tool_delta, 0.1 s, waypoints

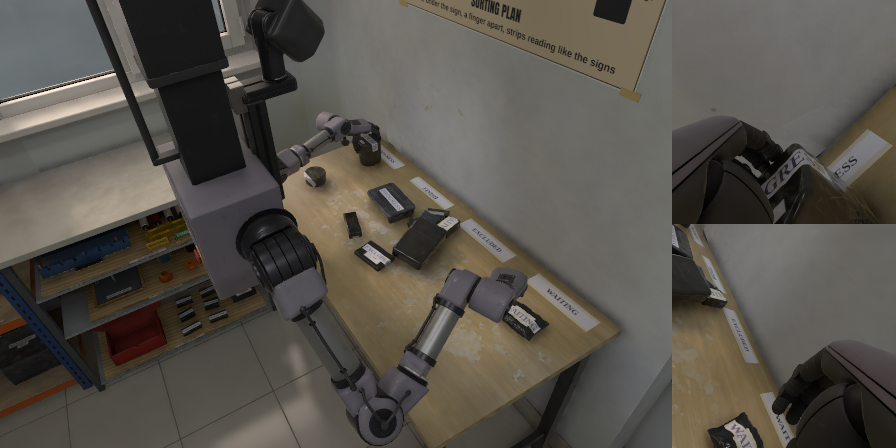R 322 919 734, 27 95 16, 37 -25 89, 29, tips 15 25 125, 22 69 125, 5 69 125, -11 40 66, -27 37 60. L 34 994 1589, 20 93 29, -86 31 -40, 79, tips 15 -1 124, 25 -95 125, 5 -94 125, -15 -94 122, -37 -89 109. Base. Camera 1075, -6 66 75, 100 9 0

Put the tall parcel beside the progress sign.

R500499501500500501499t500500500i500499501m500499500r500500501l500501500 L501501501500500500488t500501500i500500500m500500500r500500500l500499501 B500500500
